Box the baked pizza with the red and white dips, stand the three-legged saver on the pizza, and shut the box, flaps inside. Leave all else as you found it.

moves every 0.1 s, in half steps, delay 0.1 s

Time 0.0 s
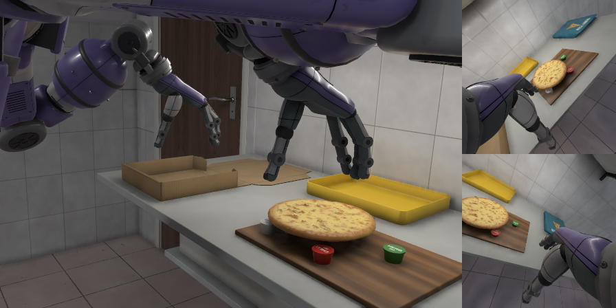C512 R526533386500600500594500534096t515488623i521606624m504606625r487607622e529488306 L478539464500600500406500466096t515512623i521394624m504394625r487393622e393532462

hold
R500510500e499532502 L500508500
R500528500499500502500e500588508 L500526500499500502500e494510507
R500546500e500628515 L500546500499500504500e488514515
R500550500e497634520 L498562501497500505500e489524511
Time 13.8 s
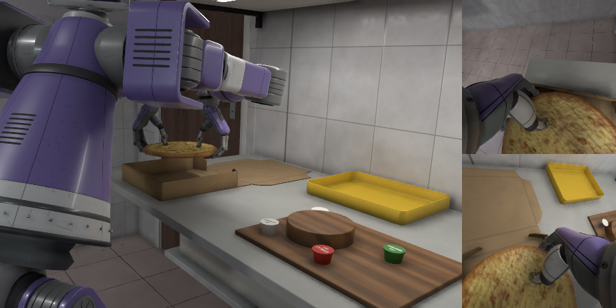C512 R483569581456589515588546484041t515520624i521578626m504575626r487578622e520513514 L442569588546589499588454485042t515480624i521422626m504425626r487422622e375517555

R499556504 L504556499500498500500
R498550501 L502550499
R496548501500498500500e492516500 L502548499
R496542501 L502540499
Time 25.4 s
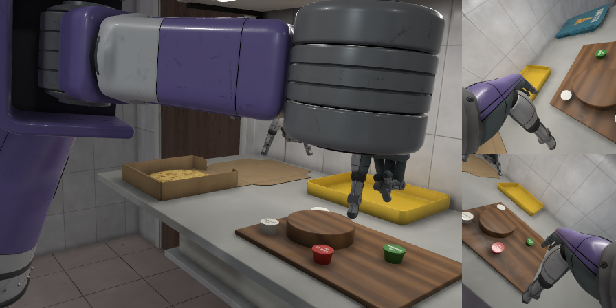C512 R557553413500600500571500570072t515488623i515606624m506544574r490540566e519502323 L537553514500600500400500492071t515512623i516396624m506457574r490460566e441504535

hold
hold
hold
hold
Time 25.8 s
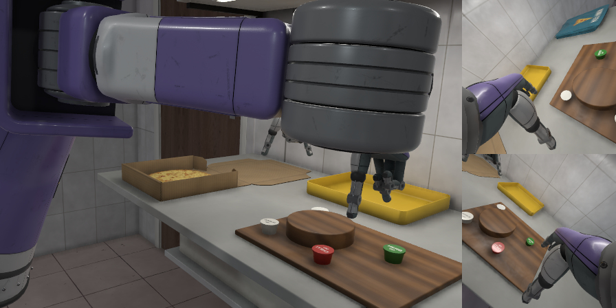C512 R557553414500600500571500571072t515488623i515606624m506544574r490540566e520502324 L537553515500600500400500492071t515512623i516396624m506457574r490460566e441504535

hold
hold
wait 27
R492516523495502495500t500510502i500496502
R481532549490504491500t500516502i500490502
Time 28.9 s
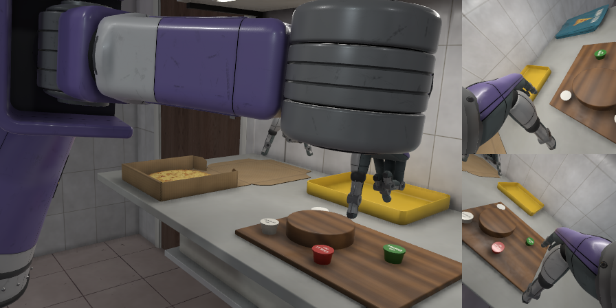C512 R557553414501600499571500570071t515488623i515606624m506544574r490540566e521502326 L537553515500600500400500492071t515512623i516396624m506457574r490460566e441504535

R471546571485506486500t500516501i500489501
R467556584482506483500t500511500i500487500
R466560588480506482500t500510500i500489500e551534626
R465558586480508482500i500490500e541532633
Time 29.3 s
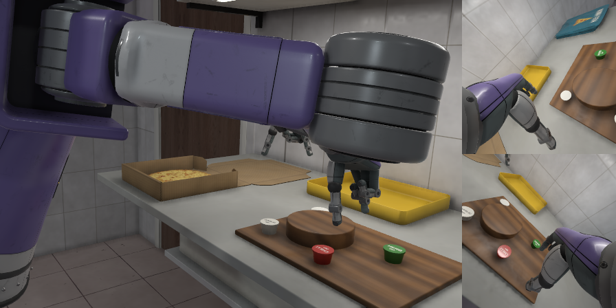C512 R550566432512598485574501567042t515508625i515588625m506544574r490540566e532509348 L537553515500600500400500491071t515512623i516396624m506457574r490460566e441505535

R471544569486506484500t500506500i500497500
R478532550490504489500t500501500i500499500
R489518524495502495500i500498500
Rt500504500i500493500m500499499r500500499
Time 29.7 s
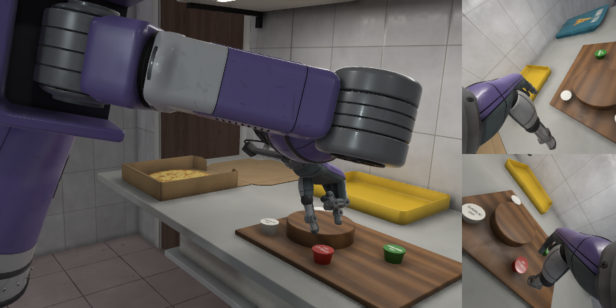C512 R545573443520595476577500564036t515512625i515583625m506544574r490540566e535514365 L537553515500600500400500492071t515512623i516396624m506457574r490460566e441505535

Rt500499500i500499500m500499500r500499500
Rt500499500i500501500r500499500
Ri500502500r500500501
Rr500501500
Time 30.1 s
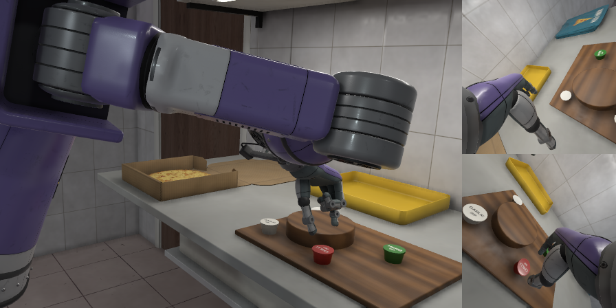C512 R545573443520595477577500564035t515512625i515581625m506543574r490540566e535514365 L537553515500600500400500492071t515512623i516396624m506457574r490460566e441505535

hold
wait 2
R499522502
R499544502
R498548499
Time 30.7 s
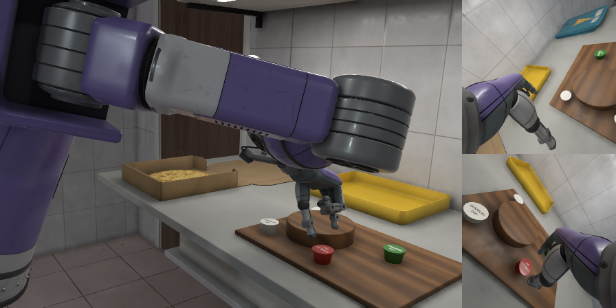C512 R545578443520595477577500564035t515512625i515581625m506543574r490541566e535517366 L537553515500600500400500492071t515512623i516396624m506457574r490460566e441505535

R500542500
R499536502e497512505
R498532501
R500518500
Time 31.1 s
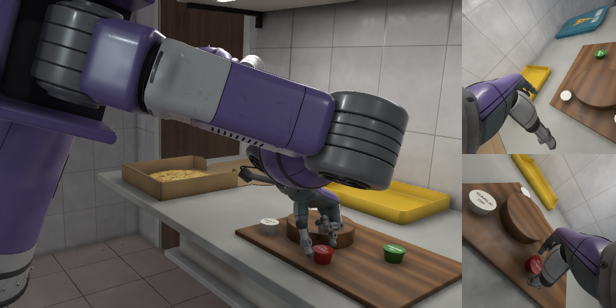C512 R545586443520595477577500564035t515512625i515581625m506543574r490541566e534520367 L537553515501600500400501492071t515512623i516396624m506457574r490460566e441504535

hold
hold
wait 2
Rt500502500i500498500 Lt500494502i500502501
Rt500508500i500492500 Lt500488501i499508501
